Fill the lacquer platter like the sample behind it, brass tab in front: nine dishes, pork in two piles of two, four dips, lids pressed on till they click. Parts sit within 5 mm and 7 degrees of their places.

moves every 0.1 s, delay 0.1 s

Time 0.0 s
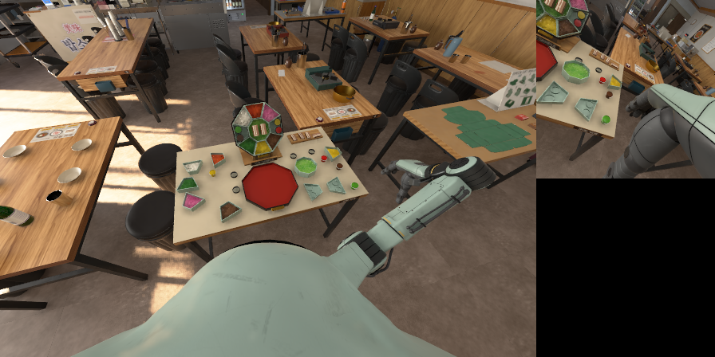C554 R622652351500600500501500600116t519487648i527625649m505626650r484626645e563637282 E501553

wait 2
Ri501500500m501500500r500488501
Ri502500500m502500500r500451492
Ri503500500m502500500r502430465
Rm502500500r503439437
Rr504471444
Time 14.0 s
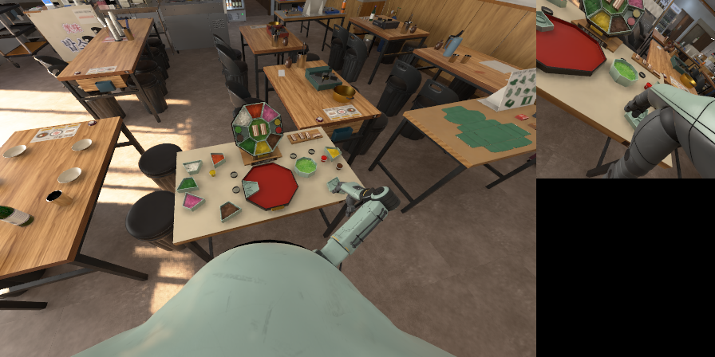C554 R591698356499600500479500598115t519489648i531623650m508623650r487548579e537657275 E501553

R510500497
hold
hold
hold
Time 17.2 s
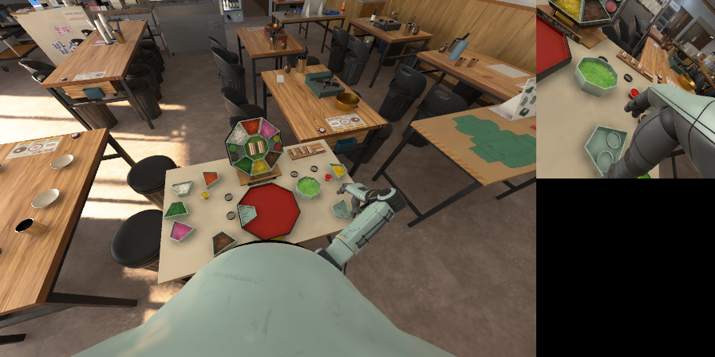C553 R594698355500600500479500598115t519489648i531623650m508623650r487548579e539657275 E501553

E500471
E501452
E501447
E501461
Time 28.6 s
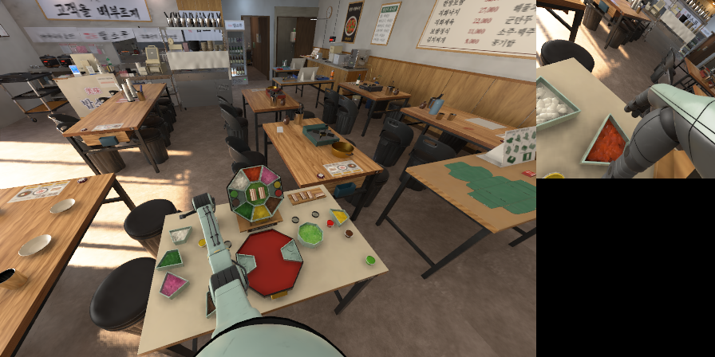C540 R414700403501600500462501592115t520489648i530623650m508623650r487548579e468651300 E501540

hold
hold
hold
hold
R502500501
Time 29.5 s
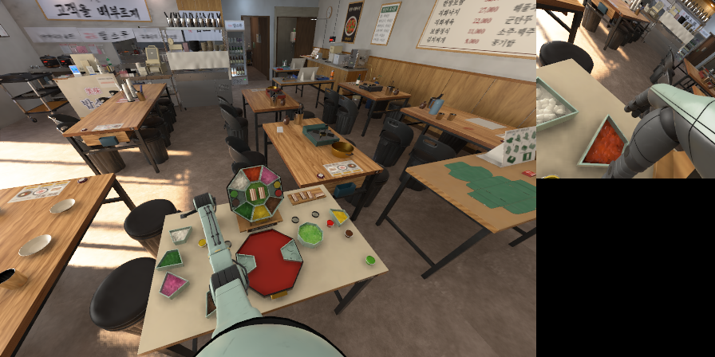C540 R415700403500600500462500592115t520489648i530623650m508623650r487548579e469651300 E501540

R498516502
R499520501
R500519501
R500519500
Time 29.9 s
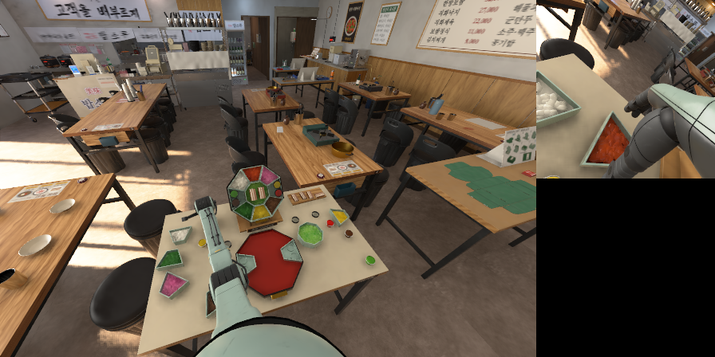C540 R415708404500600500462500592115t520489648i530623650m508623650r487548579e469651300 E501540

R500518500t500502500i500499500m500498500
R500515500t500505501i500495500m500495500
R500511500t500508500i500492500m500491500
R500508500t500510500i501491500m500490500
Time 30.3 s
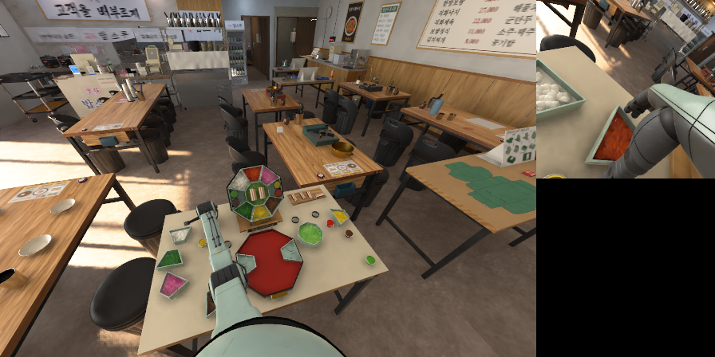C540 R414715404500600500462500592105t520494649i530618650m508618650r487548579e469651301 E501540

R501505499t500511500i501502500m500489500
Rt500510500m500489500
R500501500t500499500m500489500
Rt500501500i499500500m500499500
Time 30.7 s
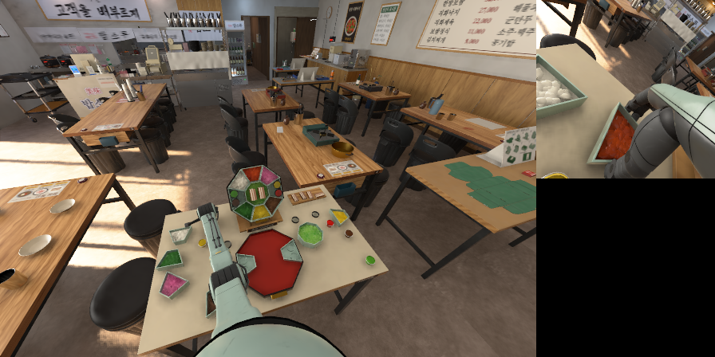C540 R415717404500600500462500592092t520503649i531620650m508607650r487548579e469651301 E501540

R500500500t500506501i499496501m500499500r500500499
Rt500515501i499494501m500499500r500500497
Rt500516501i500493501m500496500r500500496
Rt500513500m500494499
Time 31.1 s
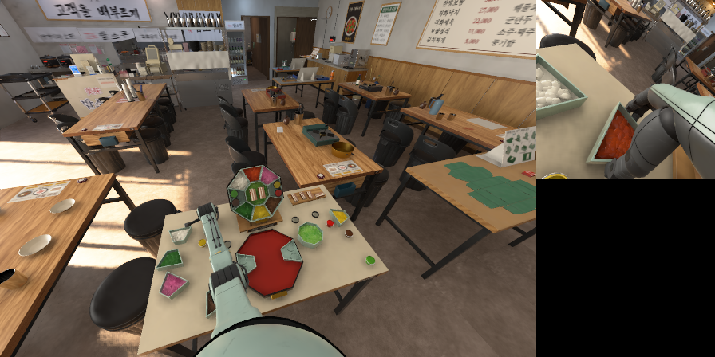C540 R415717404500600500462500592088t520505649i530617651m508607650r487548577e469651301 E501540

Rt500511500r500500497
Rr500500497
Rr500500497
Rr500501497
Rr500501497
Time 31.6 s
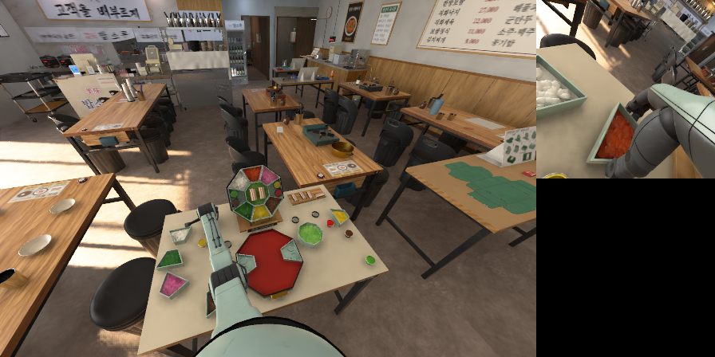C540 R415717404500600500462500592088t520505649i530616651m508607649r487548572e469651301 E501540

hold
Rr500501497
R499499500
hold
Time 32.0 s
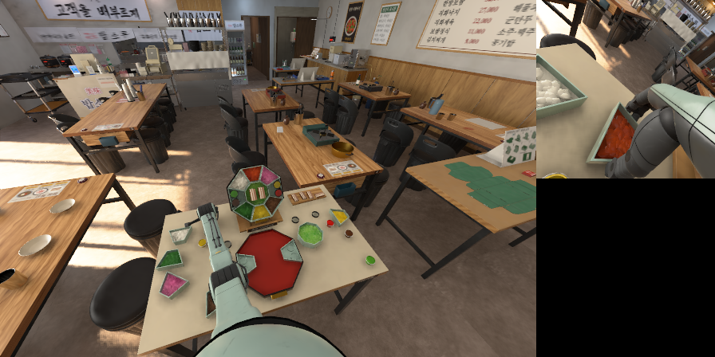C540 R415717404500600500462500592088t520505649i530616651m508607649r487550569e469651301 E501540

Rr500502499
hold
hold
R501495499
R500490499
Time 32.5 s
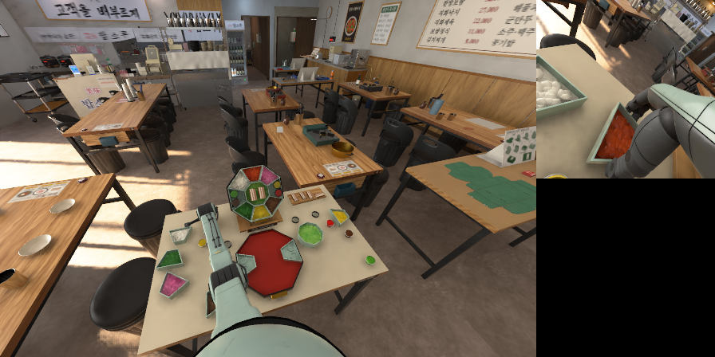C540 R415715403500600500462500592088t519505649i530616651m508607649r487552568e469651300 E501540

R500483500
R500478500
R500472500
R501471499
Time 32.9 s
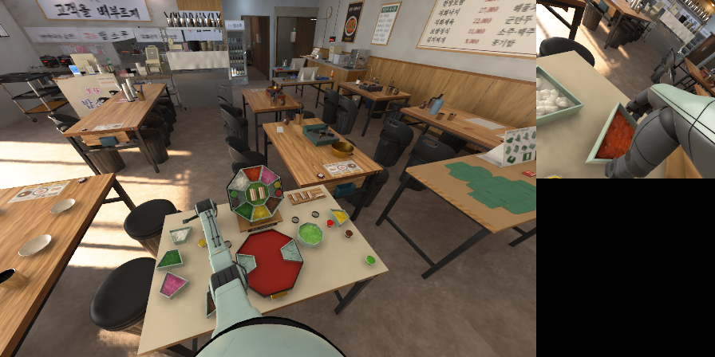C540 R414705403500600500462500592088t519505649i530616651m508607649r487552568e469651300 E501540

R504480493500504500500
R508491486499510500500
R513495477499516500500
R518494471500521500500
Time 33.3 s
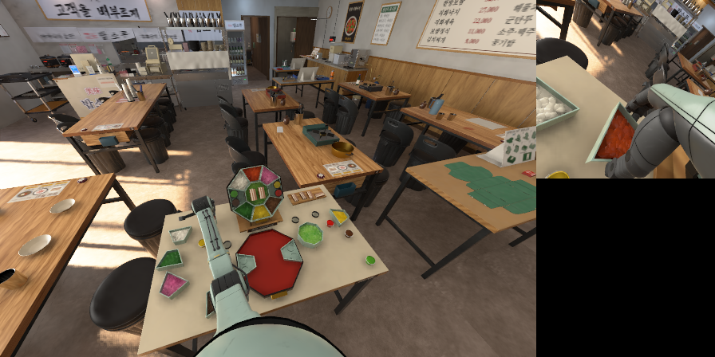C540 R418701398499600500475500597088t519505649i531616651m508607649r487552568e470656294 E501540

R525495465500525499500
R531495464499527499500
R536496466499527499500
R540498470499527499500
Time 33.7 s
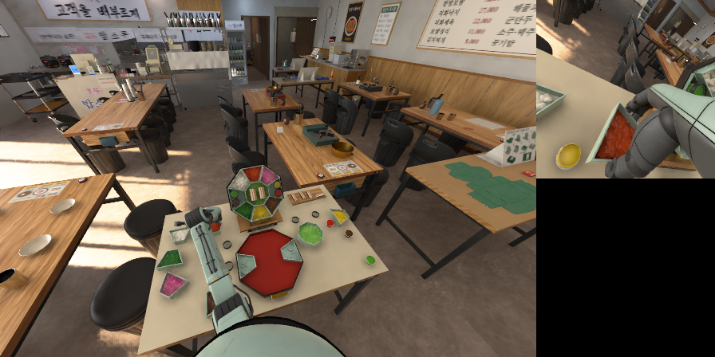C540 R433698381499600501519499598088t519505649i531616651m508607649r487552568e474664281 E501540

R543499474499527499500
R546500478499527499500
R549501484499527499500t502511500
R551502489499527499500
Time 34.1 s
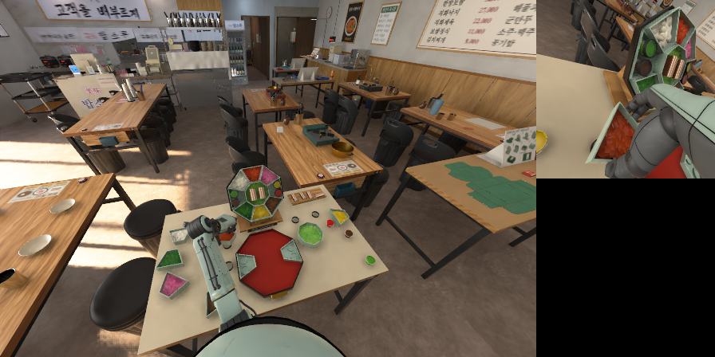C540 R454699373499600501557500582088t520505649i531616651m508607649r487552568e480668274 E501540

R552502496499528499500
R552502502499528499500
R551502509499527499500
R550502514499527499500
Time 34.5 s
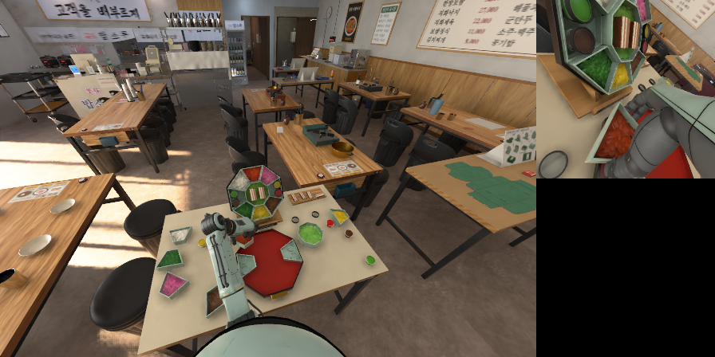C540 R473699373499600501583501556088t521505649i531616651m508607649r487552568e483668277 E501540

R545502516499524499500
R537501516500520499500t499511500
R525500513500514499500
R515500509500509499500
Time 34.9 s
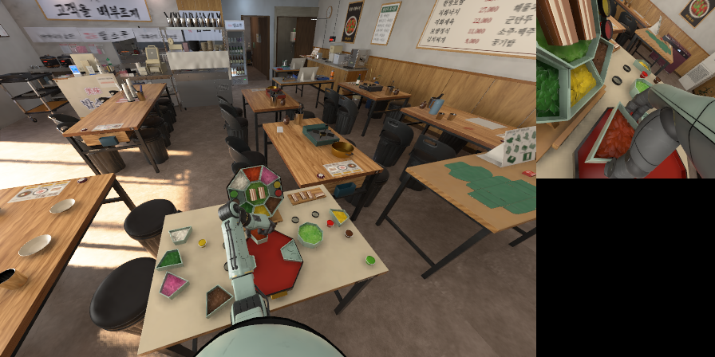C540 R489700379499600500596501529088t520505649i531616651m508607649r487552568e485664286 E501540

R508500505500505499500
R504499503
hold
hold
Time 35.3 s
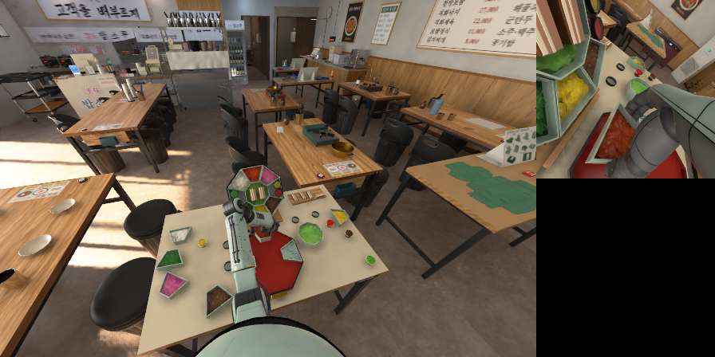C540 R492700381500600500597500525088t520505649i531616651m508607649r487552568e485663289 E501540

hold
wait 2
R499505501
R498511501500500499500
R498515501
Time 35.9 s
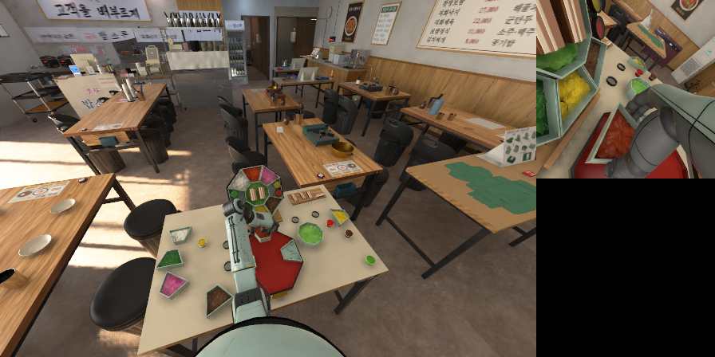C540 R491704381501600500597499525088t520505649i531616651m508607649r487552568e485663288 E501540

R500517500
R500517500
R500515500
R500512500
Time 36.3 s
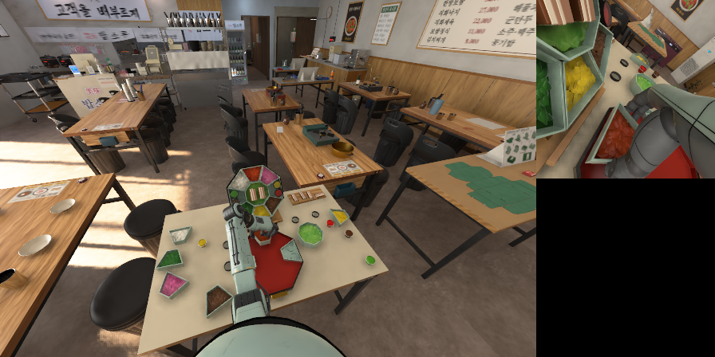C540 R491711382501600500597499525088t520505649i531616651m508607649r487552568e485663288 E501540

R500510499
R500507500
R500504500t500508500i500497500m500496500
Rt500503500i500499500m500499500
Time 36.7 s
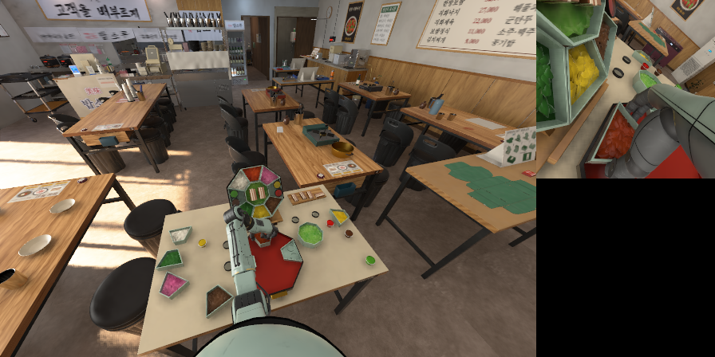C540 R491714382501600500597499525088t520505649i531616651m508607649r487552568e485663287 E501540

Rt500499500i500501500m500501500
hold
Rt500499500i500501500m500501500
Rt500499500i500501500m500501500
Rt500497500i500502501m500503500
Rt500497500i500500501m500503500
Rt500495500i500502500m500504500r500499503
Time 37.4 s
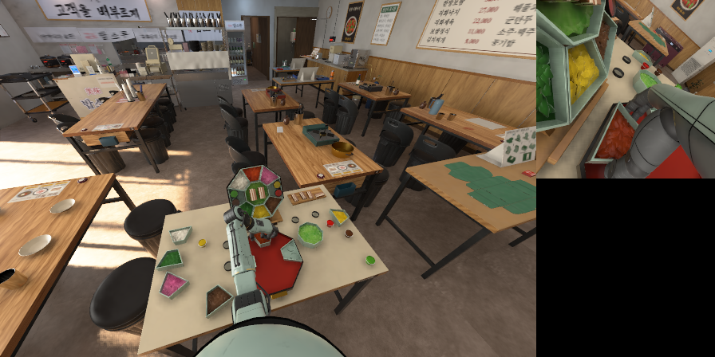C540 R491714382501600500597499525096t519501649i531620651m509611649r487552568e485663287 E501540

Rt500496500m500505500r500498506
Ri500502499
Rr500498505
Rr500499505
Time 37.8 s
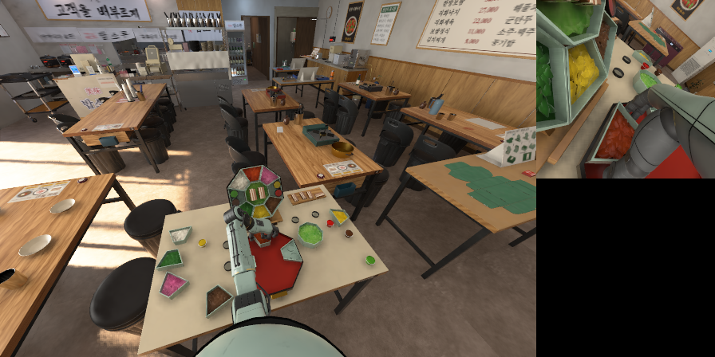C540 R491714382501600500597499525102t519497649i531621650m509615649r487550574e485663287 E501540

Ri500499500r500499505
Ri500498500
Ri500498500r500500502
R500496500i500498500
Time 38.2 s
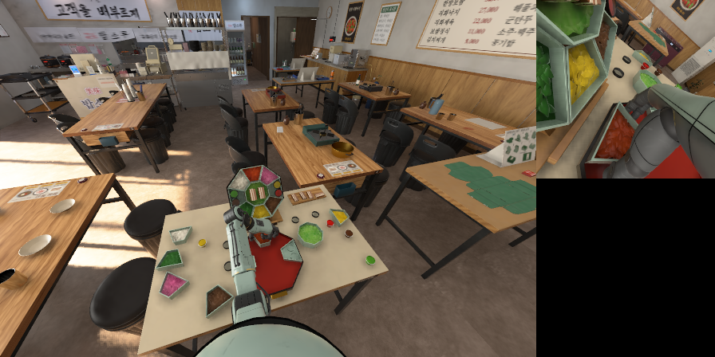C540 R491714382501600500597499525102t519497649i531619650m509615649r487549578e485663287 E501540

R500491500t500499500i500498500r500500501
R500484500i500497500
R499480500t500498500i500499500m500502500
R490485499500496500500t500498500i500501500
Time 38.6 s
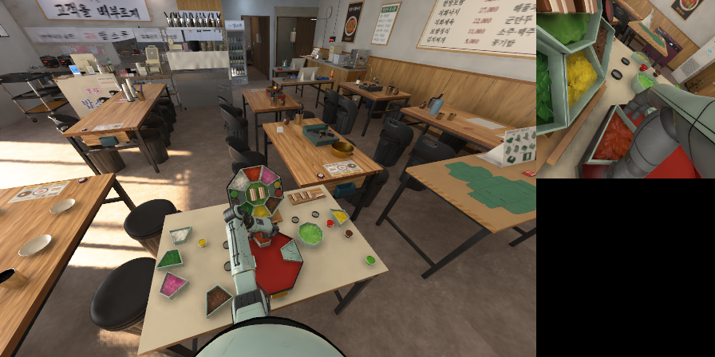C540 R491709382501600500597499525101t519496649i531616650m509615649r487549579e485663288 E501540

R479493497500492500500
R466496495500487500500
R457496495500483500500
R450496495500481500500
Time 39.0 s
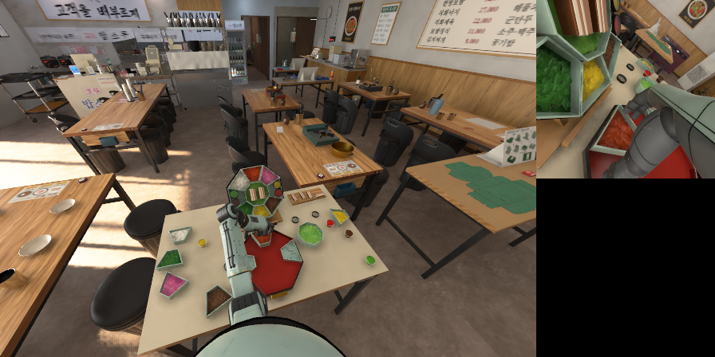C540 R480705380501600501592499539105t519494649i531618650m509617649r487549579e481664284 E501540

R447497495499480500500
R446496497499479501500
R445496498500479501500
R445497499500478501500
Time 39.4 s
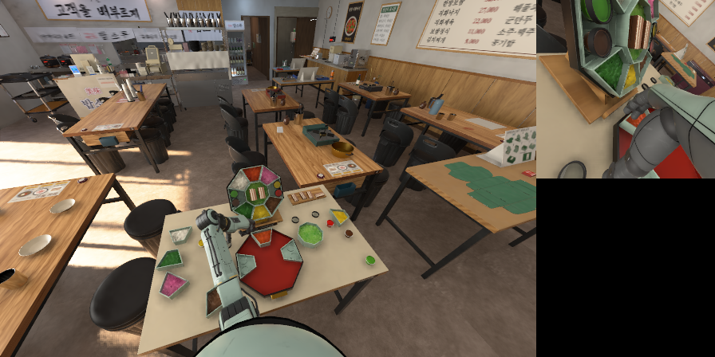C540 R456703379501600500576499566105t519494649i531618650m509617649r487549579e475664281 E501540

R446497501500478501500
R446496503500478501500
R446496505500478501500
R446497507500477501500
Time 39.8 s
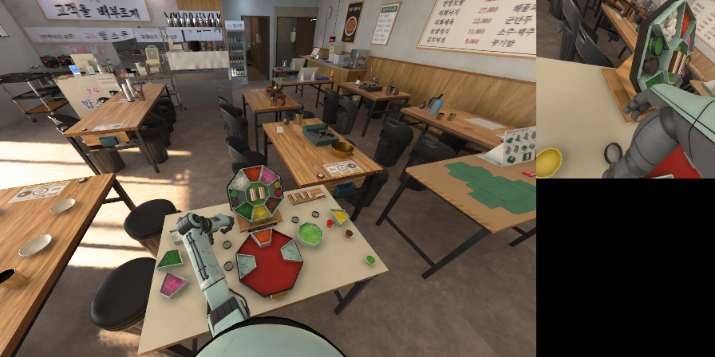C540 R429702379501600500546500589105t519494649i531618650m509617649r487549579e468662282 E501540

R446497509500477501500
R446497510500477501500
R446497510500477501500
R446498508500476502500
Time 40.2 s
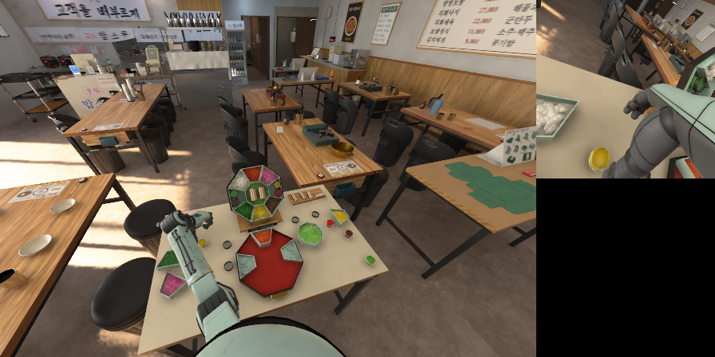C540 R408701383502600500517500599105t519494649i531618650m509617649r487549579e459656288 E501540

R448498506500477502500
R453498504501480502500
R461498503501483502500
R471498501500487501500
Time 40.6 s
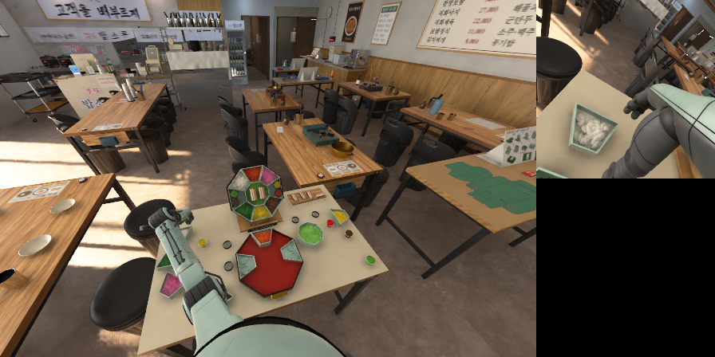C540 R386700385501600500484500599105t519494649i531618650m509617649r487549579e452648292 E501540

R481498501500492501500
R492500501500496501500
R498500501
hold
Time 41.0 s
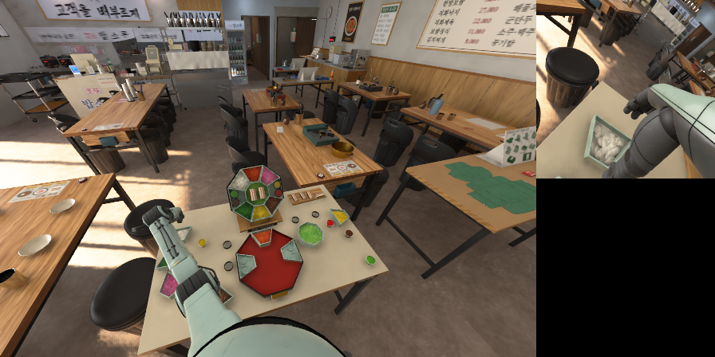C540 R379700385501600500473501596105t519494649i531618650m509617649r487549579e450646294 E501540

hold
R500508499501500501500
R499516499
R499520499500500501500
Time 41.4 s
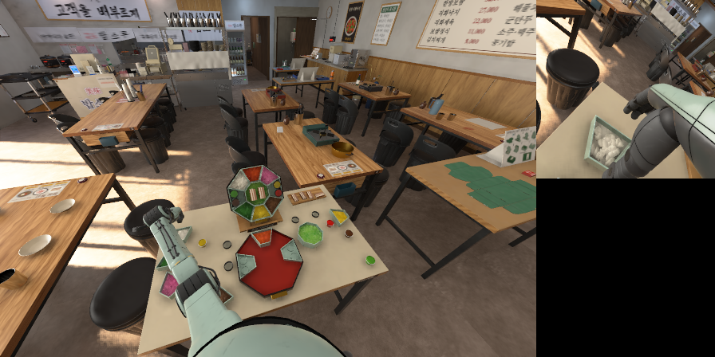C540 R379702385500600500473500596105t519494649i531618650m509617649r487549579e450646294 E501540

R499518500
R500519500
R500518500t500502500i500499500m500498500
R500515500t500505500i500495500m500494500
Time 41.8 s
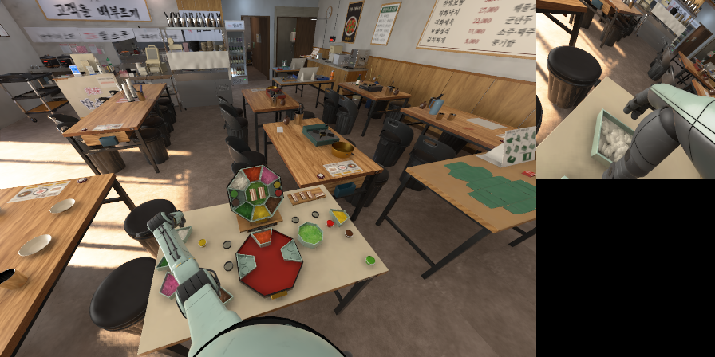C540 R379711385500600500473500596105t519494649i531618650m509617649r487549579e449646294 E501540

R500511500t500508500i500492500m500491500
R500507500t500510500i500490500m500489500
R500505500t500511500i500490500m500489501
Rt500505500i500491500m500495500
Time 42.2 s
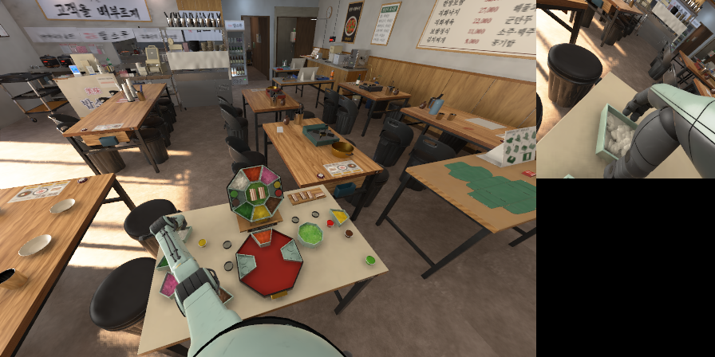C540 R378716385499600500473499596082t520506649i530607650m509605650r487549579e449645294 E501540

Rt500504500i500496500m500502500
Rt500502500i500501500m500499500
Rt500509500i500498500m499495500r500500498
Rt501514500i500494500m499491499r500500496
Rt501515500i500493500
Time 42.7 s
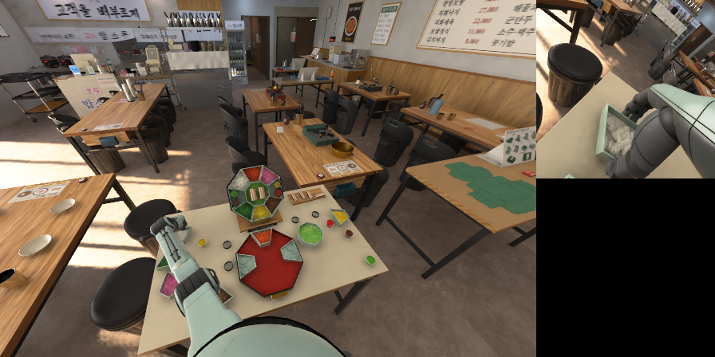C540 R379716385499600500473499596078t519508649i531604650m508604650r487549578e449645294 E501540

Rt501516500i499492500m500491499r500500496
Rm500491499r500500497
Rr500500497
Ri500492500r500501497
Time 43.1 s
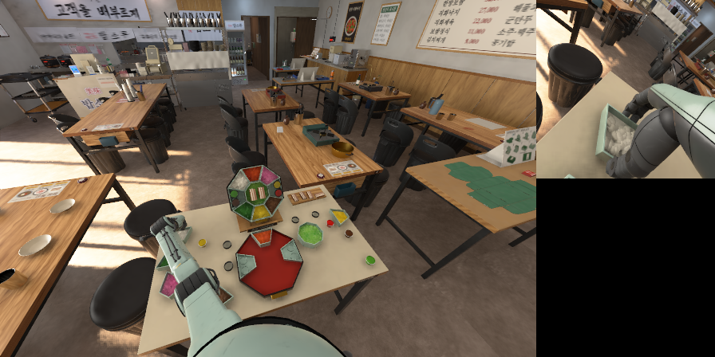C540 R379716385499600500473500596077t520508649i530604650m508603650r487549573e449645294 E501540

hold
R501499500t500516499r500501497
R501496500
R500490500r500501497
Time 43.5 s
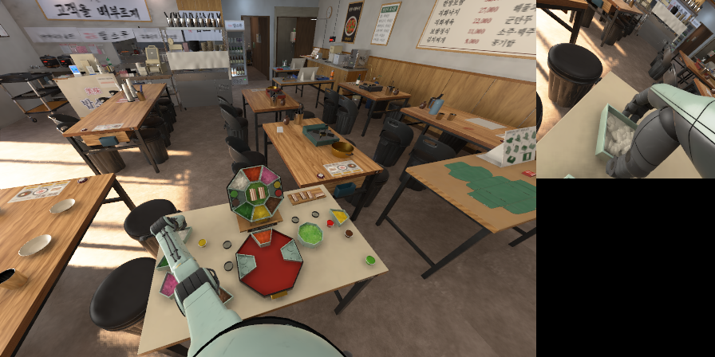C540 R379715385499600500473500596077t520508649i531604650m508603650r487550570e449646294 E501540

R500483500
R500478500
R500472500r500501499
R501470500
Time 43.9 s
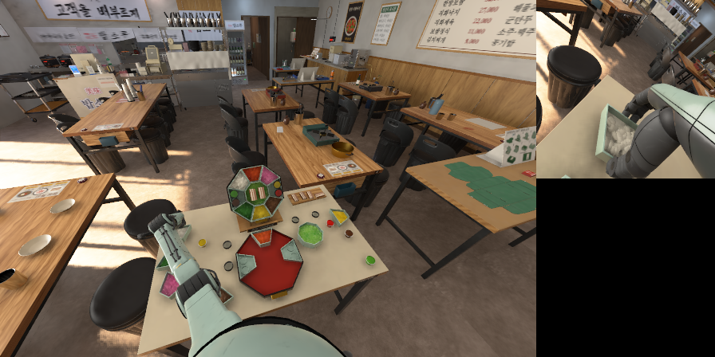C540 R379706385499600501473499596077t519508649i531604650m508603650r487551568e450647293 E501540

R510479498500497500500
R522490496500494500500
R536495494499492499500
R547493493499489499500
